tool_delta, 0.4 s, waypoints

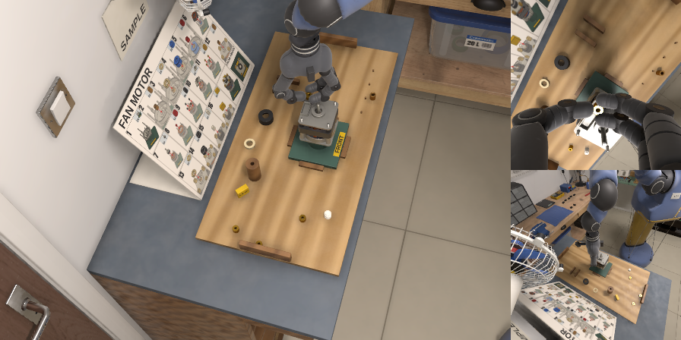R 4 1180 855, 0 100 0, 98 0 21, 2, tips 0 -15 158, 15 9 160, -15 10 159. Base. Camera 1330, -9 87 49, 100 10 0

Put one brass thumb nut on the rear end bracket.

R500500501500500500501t500499500i500501500m500501500 B500500500
